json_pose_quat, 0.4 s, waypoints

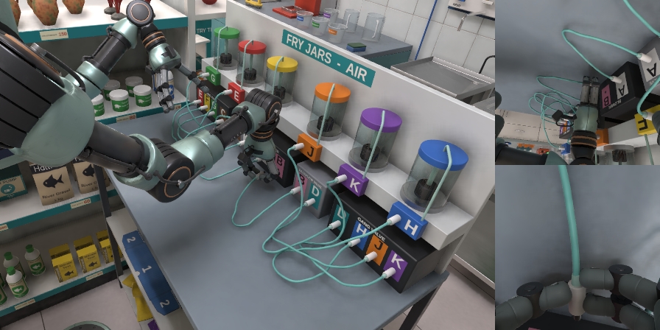R 625 -182 881, 8 2 -100, -10 99 1, 6, tips 0 -13 129, 12 9 130, -12 11 130. L 558 38 1069, 9 -66 -75, 99 14 0, 126, tips 0 75 146, 12 -74 146, -12 -74 147. Base. Camera -28 -668 1516, 63 51 -59, 67 -74 7
{"right": {"position": [0.625, -0.182, 0.881], "rotation": [0.041, -0.050, 0.998, 0.006], "gripper": 0.006, "thumb": [0.000, -0.013, 0.129], "index": [0.012, 0.009, 0.130], "middle": [-0.012, 0.011, 0.130]}, "left": {"position": [0.558, 0.038, 1.069], "rotation": [0.268, 0.614, 0.705, -0.234], "gripper": 0.126, "thumb": [0.000, 0.075, 0.146], "index": [0.012, -0.074, 0.146], "middle": [-0.012, -0.074, 0.147]}, "base": [0.000, 0.000, 0.000]}

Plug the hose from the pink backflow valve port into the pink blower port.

{"right": {"position": [0.643, -0.196, 0.887], "rotation": [0.045, 0.071, 0.996, -0.001], "gripper": 0.000, "thumb": [0.000, 0.004, 0.119], "index": [0.012, -0.004, 0.123], "middle": [-0.012, -0.004, 0.123]}, "left": {"thumb": [0.000, 0.076, 0.146], "index": [0.012, -0.074, 0.147]}}
